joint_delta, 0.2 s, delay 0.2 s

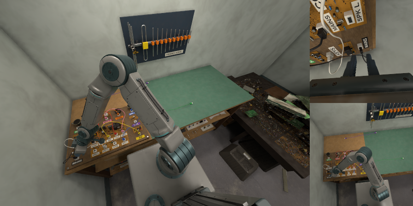R joints -20 45 42 120 -4 -4 -32, 300 482 92, -6 61 -79, -98 10 15, 23. Torso joints 520. Base. Camera -6 123 745, 58 -23 -78, -37 -93 0

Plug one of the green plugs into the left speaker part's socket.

R655506616524555582560500 B500500500
